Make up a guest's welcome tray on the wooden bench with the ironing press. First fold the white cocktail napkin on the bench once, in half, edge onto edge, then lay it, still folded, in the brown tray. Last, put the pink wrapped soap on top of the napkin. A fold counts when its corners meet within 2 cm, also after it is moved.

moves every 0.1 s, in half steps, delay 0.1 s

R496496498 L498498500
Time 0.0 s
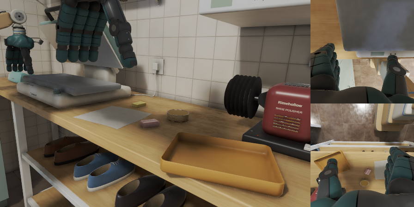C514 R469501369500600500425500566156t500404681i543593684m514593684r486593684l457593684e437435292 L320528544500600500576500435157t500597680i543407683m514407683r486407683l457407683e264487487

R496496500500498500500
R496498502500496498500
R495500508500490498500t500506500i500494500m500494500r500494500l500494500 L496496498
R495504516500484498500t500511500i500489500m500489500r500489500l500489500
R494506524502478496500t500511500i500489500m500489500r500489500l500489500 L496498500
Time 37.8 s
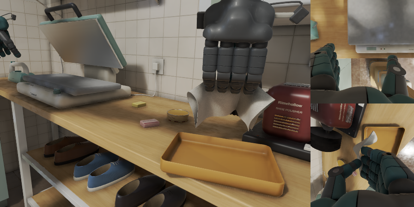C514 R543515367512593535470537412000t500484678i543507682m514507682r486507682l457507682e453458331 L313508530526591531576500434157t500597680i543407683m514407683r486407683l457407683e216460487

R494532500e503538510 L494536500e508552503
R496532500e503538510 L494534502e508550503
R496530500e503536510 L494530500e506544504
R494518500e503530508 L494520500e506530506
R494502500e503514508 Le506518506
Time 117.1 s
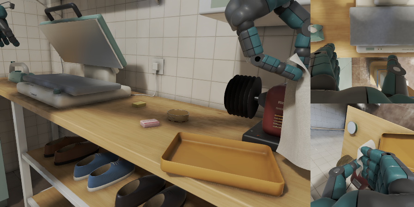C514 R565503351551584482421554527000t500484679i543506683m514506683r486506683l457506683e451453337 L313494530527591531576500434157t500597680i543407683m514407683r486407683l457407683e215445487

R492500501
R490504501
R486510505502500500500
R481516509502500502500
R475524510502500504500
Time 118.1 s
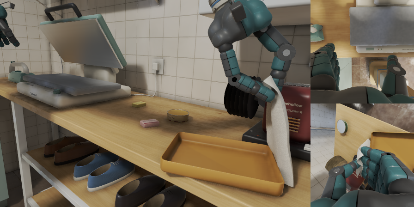C514 R555515355547587484418549528000t500484679i543506683m514506683r486506683l457506683e448461333 L313494530527591531576500434157t500597680i543407683m514407683r486407683l457407683e215445487

R465530509502500506500
R465532511501500508500
R465532509503500508500
R467530509503500508500
R465532509503500508500
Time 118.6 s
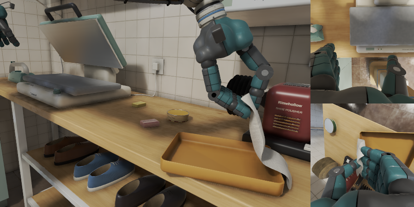C514 R547525358540590486415543529000t500484679i543506683m514506683r486506683l457506683e445466331 L313494530527591531576500434157t500597680i543407683m514407683r486407683l457407683e215445487

R465532509503500508500
R467530507504500506500
R469528508504500506500
R469530508503500508500
R469530510503500508500
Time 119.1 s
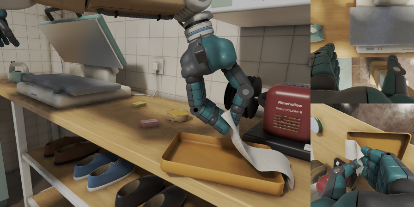C514 R539534361534593488412536531000t500484679i543506683m514506683r486506683l457506683e442470330 L312494530527591531576500434157t500597680i543407683m514407683r486407683l457407683e215445487

R469530510501500508500
R471526508501500508500
R473522506503500508500
R478518504504500506500
R484510503502500504500
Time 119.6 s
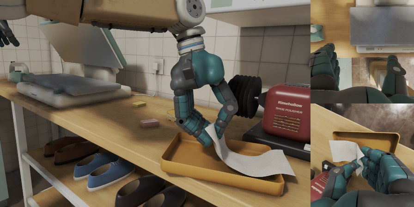C514 R533542363528596490410529531000t500484679i543506683m514506683r486506683l457506683e440473331 L313494530527591531576500434157t500597680i543407683m514407683r486407683l457407683e215445487

R490504503
R494500502
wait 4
R498496498
hold
R498494498
hold
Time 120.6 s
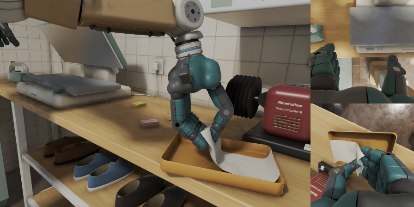C514 R531544364526596491409528531000t500484679i543506683m514506683r486506683l457506683e440474331 L312494530527591531576500434157t500597680i543407683m514407683r486407683l457407683e215445487

hold
hold
R494500500500500502500
R492504501502500502500
R486508503502500504500
R480514504502500506500
